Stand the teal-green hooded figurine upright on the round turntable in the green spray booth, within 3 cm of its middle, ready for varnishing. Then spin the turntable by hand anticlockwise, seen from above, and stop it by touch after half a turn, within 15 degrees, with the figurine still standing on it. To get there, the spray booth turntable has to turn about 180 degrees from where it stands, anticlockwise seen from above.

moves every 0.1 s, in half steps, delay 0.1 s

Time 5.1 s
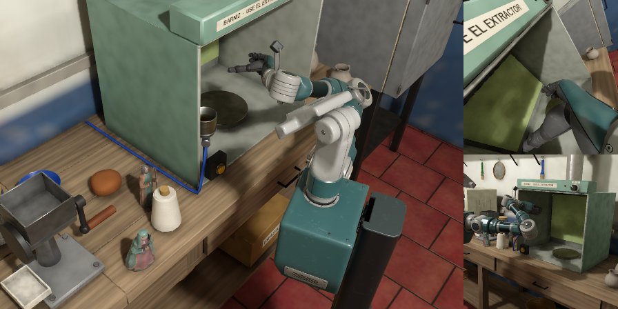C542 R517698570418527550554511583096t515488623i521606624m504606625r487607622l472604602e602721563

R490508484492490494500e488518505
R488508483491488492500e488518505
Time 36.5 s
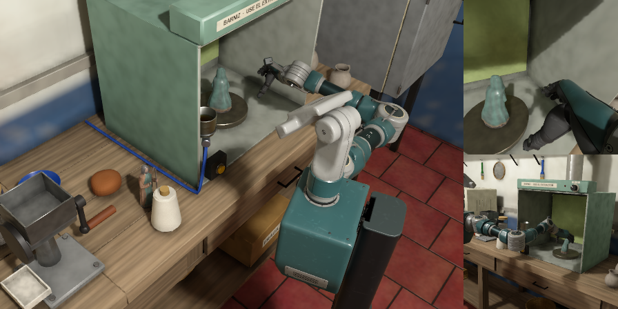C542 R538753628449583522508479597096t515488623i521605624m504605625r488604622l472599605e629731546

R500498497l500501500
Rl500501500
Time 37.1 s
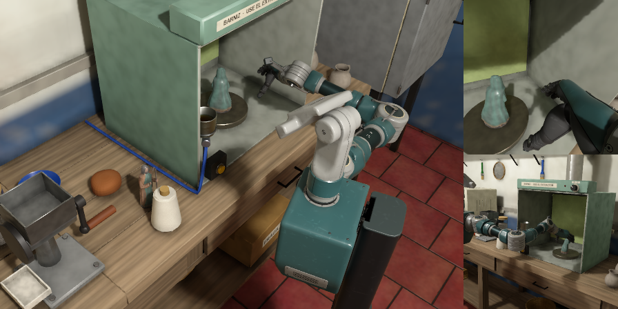C542 R538753628449583522508479597096t515488623i521606624m504606625r488606622l472603603e629731546

hold
hold
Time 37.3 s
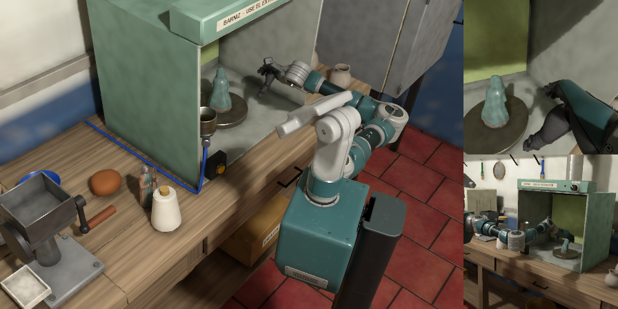C542 R538753628449583522508479597096t515488623i521606624m504606625r488606622l472603603e629731546

hold
hold
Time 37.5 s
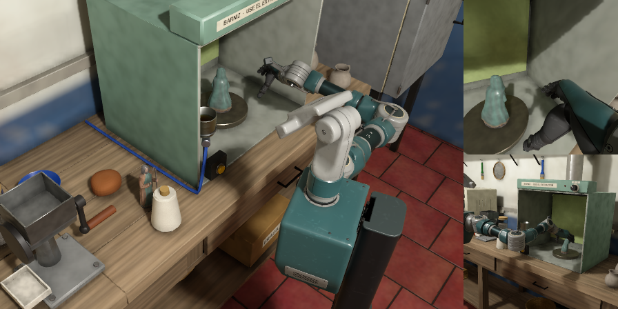C542 R538753628449583522508479597096t515488623i521606624m504606625r488606622l472603603e629731546

done
